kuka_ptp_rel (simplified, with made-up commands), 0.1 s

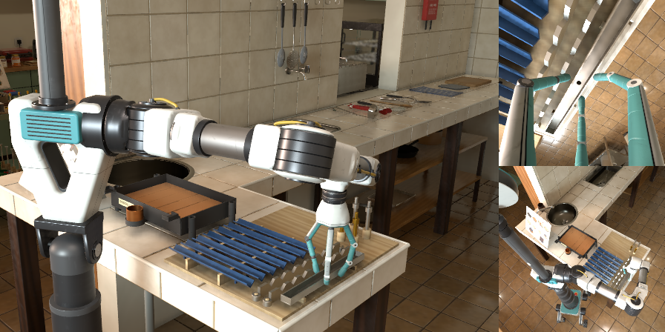R joints 80 118 -101 105 -91 70 -74, 202 -605 36, 0 0 -100, -49 -87 0, 54, tips 0 -34 200, 29 17 200, -29 16 199. Torso joints 465. Base. Camera -1115 -669 743, 93 20 -31, 21 -98 2

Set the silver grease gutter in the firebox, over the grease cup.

GRIP(53.2)
SET_thumb({thumb_x 0.0, thumb_y 1.6, thumb_z 0.0})
SET_index({index_x -1.7, index_y -0.5, index_z 0.9})
SET_middle({middle_x 1.4, middle_y -1.2, middle_z 0.4})
